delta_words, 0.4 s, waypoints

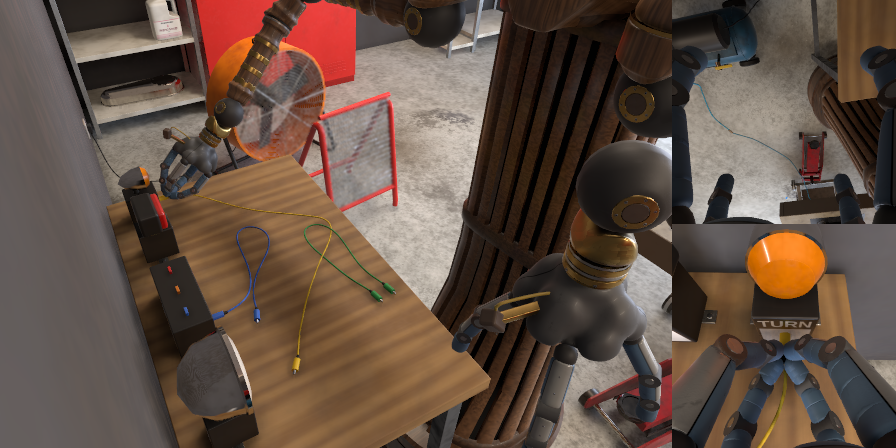R -487 837 1178, -64 68 -36, 7 52 85, 7, tips 0 -14 178, 13 0 178, 1 13 178, -14 0 177. L 256 543 366, 1 100 0, -89 1 45, 195, tips 0 110 179, 110 0 179, 0 -110 179, -110 0 179. Camera 898, -1 63 77, 100 1 0

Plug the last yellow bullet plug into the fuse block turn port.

R right 17 up 12 away 10 tipaway 0 open 14t500493501i508500501m499507501r493501501 L away 1 tipaway 0
